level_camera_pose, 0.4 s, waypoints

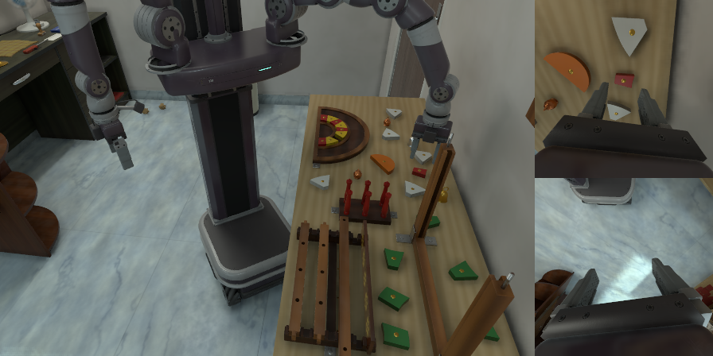R -445 589 815, 0 100 0, 59 0 -81, 94. L 451 670 871, 0 100 0, 88 0 -47, 53. Base. Camera 745, -3 65 76, 100 4 0
R389647454500600500559500419094 L613668468500600500588500453053 B500500500

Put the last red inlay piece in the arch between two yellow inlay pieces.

L613682468500600500588500453053
